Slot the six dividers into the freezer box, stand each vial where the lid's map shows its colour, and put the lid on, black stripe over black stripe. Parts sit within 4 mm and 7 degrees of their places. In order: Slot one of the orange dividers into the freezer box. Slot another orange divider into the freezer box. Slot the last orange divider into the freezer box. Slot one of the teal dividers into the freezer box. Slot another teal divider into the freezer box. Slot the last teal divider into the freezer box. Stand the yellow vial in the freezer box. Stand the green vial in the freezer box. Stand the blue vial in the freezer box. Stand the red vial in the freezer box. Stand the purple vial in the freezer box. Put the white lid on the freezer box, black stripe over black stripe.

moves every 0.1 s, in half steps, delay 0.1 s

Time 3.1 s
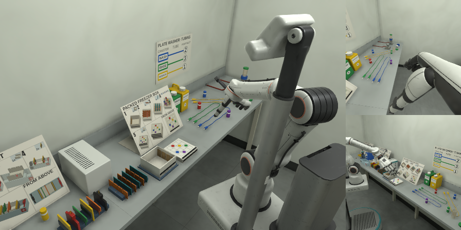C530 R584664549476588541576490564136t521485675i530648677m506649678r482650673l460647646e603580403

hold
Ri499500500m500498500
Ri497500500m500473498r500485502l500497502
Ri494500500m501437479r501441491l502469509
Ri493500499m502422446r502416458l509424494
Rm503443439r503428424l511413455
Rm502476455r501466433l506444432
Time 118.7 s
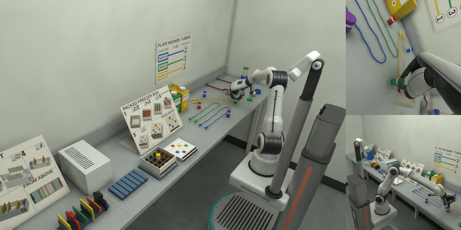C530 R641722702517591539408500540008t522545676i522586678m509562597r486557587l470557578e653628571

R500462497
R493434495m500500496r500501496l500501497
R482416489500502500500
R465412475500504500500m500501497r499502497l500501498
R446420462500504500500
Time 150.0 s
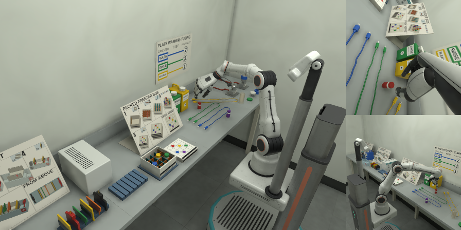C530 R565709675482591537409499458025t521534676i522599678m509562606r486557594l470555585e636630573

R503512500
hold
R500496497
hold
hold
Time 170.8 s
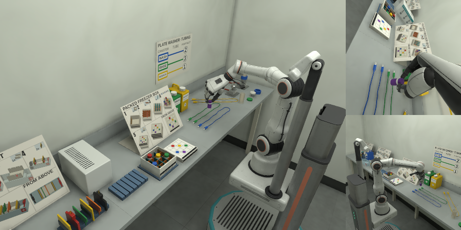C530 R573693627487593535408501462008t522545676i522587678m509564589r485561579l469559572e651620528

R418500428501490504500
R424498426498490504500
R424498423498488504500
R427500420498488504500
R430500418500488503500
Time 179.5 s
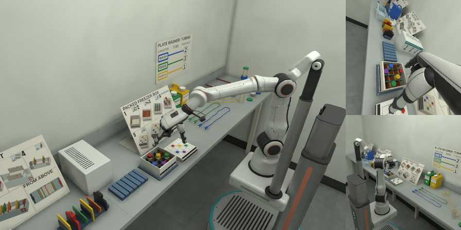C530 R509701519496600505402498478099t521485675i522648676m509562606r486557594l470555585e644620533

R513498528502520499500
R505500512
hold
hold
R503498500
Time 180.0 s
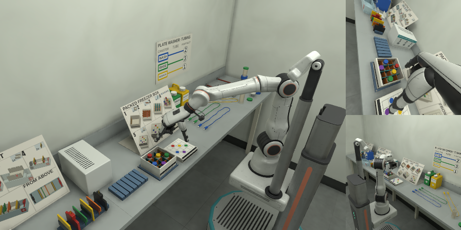C530 R511701524498600506400498490099t521484675i522648676m509562606r486557594l470555585e647620533

hold
R503498500
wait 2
Rt500499500i500502499m500500501
Rt500490496i502513494m499507517r500501508l500500502
Rt498478489i505526484m497540546r498516539l500500522
Rt500470481i507533476m496586549r493565563l495529557
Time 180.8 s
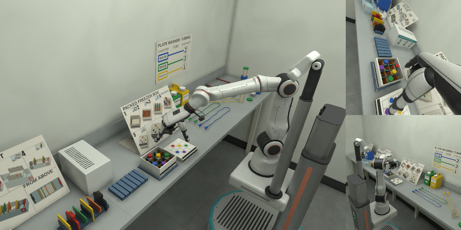C530 R511701524498600506400499490108t521479673i523652675m508565616r486557599l470555586e647620533

R503498500t503473479i506526475m498610524r492614544l489590554
Rt500484485m500584498r499611509l485618512
R504498502t499493492m501542489r502568485l489594474
Rm500513494l498537475
Rt500499498r501506496l500511487
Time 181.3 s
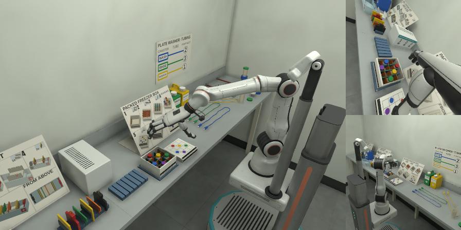C530 R511701524498600506401498490136t521448650i530685648m506682650r482682646l455673624e647620533

R509500511498508501500t501506503i500494506m500495506r500495506l504493508
R519500528497522500500t501510509i500488512m500488512r500489512l503494508
R529504543497532500500t500512511i500488512m500488512r500488512
R532510547497534500500t500512510i500488511m500488511r500488511l502492508
R533516545497536500500t500511507i500488510m500488510r500488510
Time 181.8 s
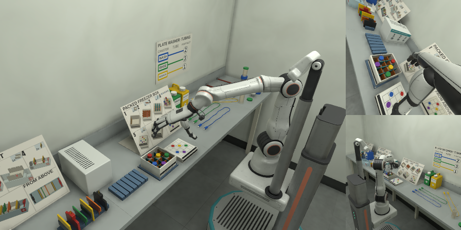C530 R515702530499600504400498508136t521458659i530673659m505673661r482674656l459668629e651620533

R530524545499536498500t500510506i500493506m500495504r500495504l501494506
R528534542500538500500i500495504m500495504r500495504l500496504
R523542533500536500500t500504503i500497502
R518548524500536500500t500495499i500498501m500499501
R514554520497538500500t500495497i500496502m500497501
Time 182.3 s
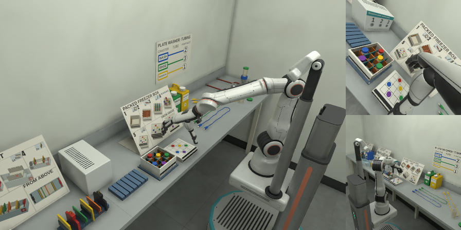C530 R523711540499600502409499541136t521471667i530663668m506663669r482664664l460659638e656620533

R509556513498534501500t500497497i500500501m500499500
R505554506500528500500t500504501
R503538503500520500500t500505502i500500499
R501518502t500502501i501500500
R503502500t502501501
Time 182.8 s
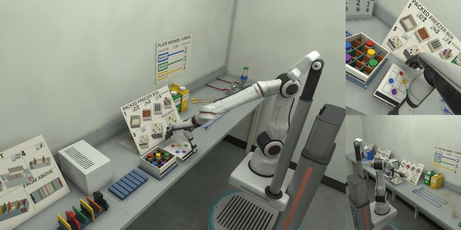C530 R524724543499600500423499564136t521470666i529661669m506662669r482663665l460658638e649620533

Rt500500501i500501500
hold
R501508502t499502501i500498501r500498501l499500500
R503522503502500499500t500504501i500496502m500499500
R504534505t500501500i500498501m500499501
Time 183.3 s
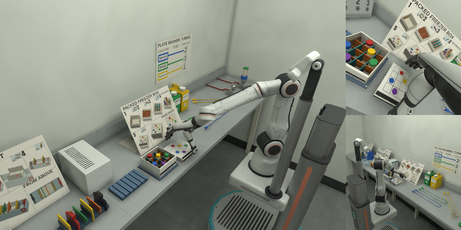C530 R524725543499600501423499564136t521471668i530661669m506662669r482663665l460657639e649620533

R503534503t500502500m500501500l500501499
R501528502t500504501i500499500m500499500
R503522500t500500501i500501500m500499501
R503514500t500500501i500499500m500499500
Rt500503501i500498501m500499501
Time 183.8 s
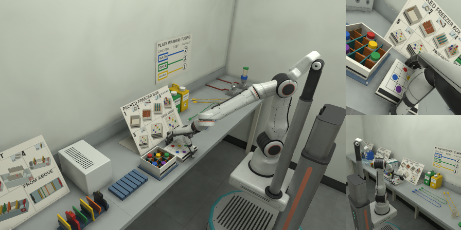C530 R525733543500600501423499564136t521475669i530660670m506661670r482662665l461654641e645620533

R500500500t500499500i500500501
Ri500501500
Rt500497499m500500501
hold
hold
R501498502
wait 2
R501498502t500504503i500495503m500494503r500495503l500489507
hold
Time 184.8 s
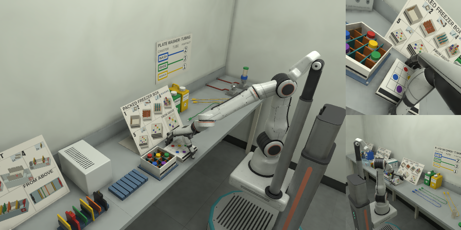C530 R524734543499600501423499564136t521474669i530659670m506661671r482662665l461654641e644620533

Rt500505503i500495503m500495503r500495503
Rt500505503i500496503m500496503r500496503l500497502
Ri500496503m500496503r500496503l500496502
Rt500504502i500495503m500495503r500496503
Rt500505502i500497501m500494501r500494502l500498501
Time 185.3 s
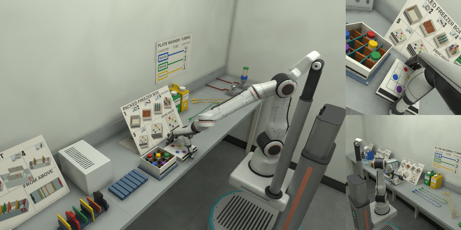C530 R524734543499600501423499564136t521480673i530653675m506653676r483654670l461642648e644620533

Rt500501500m500494501r500494501
Rm500495500r500494501
Rt500503501i500498501m500499501r500495500l500503499
Rt500504502
Rr500499500
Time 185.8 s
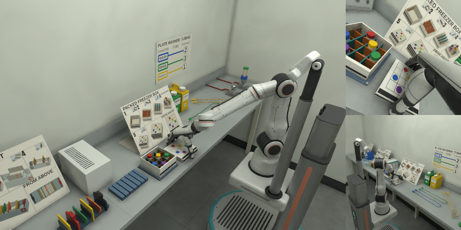C530 R524733543499600501423499564136t521480673i530651676m506647678r483646673l461641649e644620533

Ri500497501r500499500
hold
hold
R501480502
R500458500
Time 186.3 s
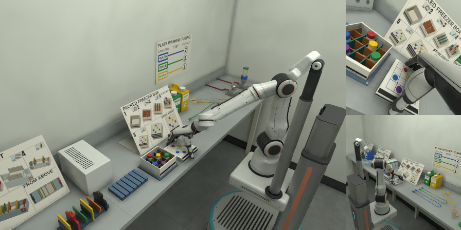C530 R524733543500600501423499564136t521479673i530651676m506647678r483646672l461641649e644620533

R493436495
R484426487
R467424473
R452434459
R439452450
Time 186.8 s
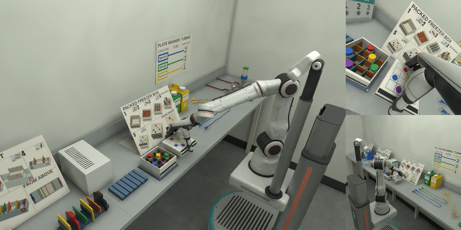C530 R520717540499600501423499564136t521479674i530651676m506647678r483646672l461641649e647620533

R432468445500498500500
R429480442
R429488442
R436496447498498501500
R445502454
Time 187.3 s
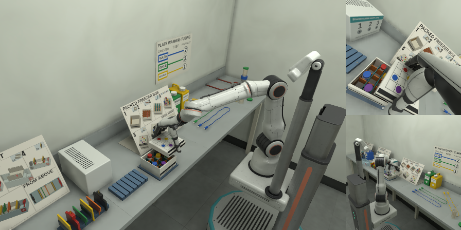C530 R502709525500600502423499563136t521479674i530651676m506647678r483646672l461641649e630622529

R461512467
R476520481
R491514492
hold
hold
